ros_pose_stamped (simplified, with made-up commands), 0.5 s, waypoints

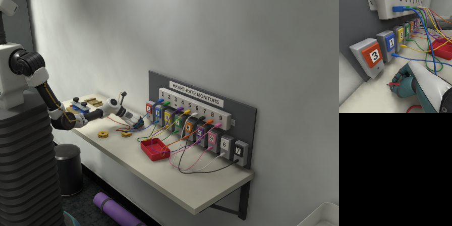R 529 -433 878, 64 -5 -77, -8 -100 0, 0, tips 15 36 124, 17 56 125, 7 44 68, -10 41 61, -22 40 55. Base. Camera -1085 -1590 1829, 79 47 -41, 51 -86 1
pose: {position: {x: 0.5294, y: -0.4331, z: 0.8780}, orientation: {x: 0.939, y: -0.039, z: 0.342, w: 0.014}}
gripper: {position: 0.0000}
thumb: {thumb_x: 0.0153, thumb_y: 0.0360, thumb_z: 0.1243}
index: {index_x: 0.0169, index_y: 0.0562, index_z: 0.1254}
middle: {middle_x: 0.0067, middle_y: 0.0436, middle_z: 0.0682}
ring: {ring_x: -0.0097, ring_y: 0.0412, ring_z: 0.0608}
little: {little_x: -0.0216, little_y: 0.0400, little_z: 0.0553}
base: {forward: 0.0000, left: 0.0000, turn_left: 0.000}

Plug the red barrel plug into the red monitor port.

pose: {position: {x: 0.5297, y: -0.4324, z: 0.8740}, orientation: {x: 0.960, y: -0.040, z: 0.277, w: 0.009}}
thumb: {thumb_x: 0.0163, thumb_y: 0.0512, thumb_z: 0.1190}
index: {index_x: 0.0187, index_y: 0.0421, index_z: 0.1200}
middle: {middle_x: 0.0067, middle_y: 0.0436, middle_z: 0.0676}
ring: {ring_x: -0.0098, ring_y: 0.0413, ring_z: 0.0601}
little: {little_x: -0.0213, little_y: 0.0399, little_z: 0.0553}
base: {forward: 0.0001, left: 0.0000, turn_left: 0.000}
